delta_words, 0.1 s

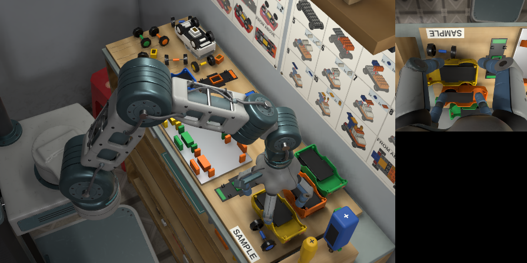R 184 1036 642, 6 100 3, 28 -5 96, 105, tips 0 -62 158, 62 0 157, 0 62 158, -62 0 158. Base. Camera 1135, 0 78 63, 100 0 0

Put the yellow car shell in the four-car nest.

R down 2 tipaway 0 open 1t500500500i501500500m500500500r499500500 B500500500
